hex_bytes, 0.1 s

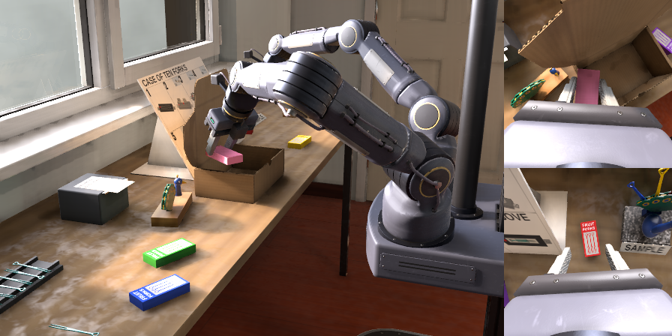R -13 454 2013, -49 87 10, 19 0 98, 66. L -80 420 1405, -33 82 46, 81 0 58, 42. Base. Camera 553, 0 32 95, 100 1 0

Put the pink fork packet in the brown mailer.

80080080080080080066283A86A81C87E80B744AF9800800800
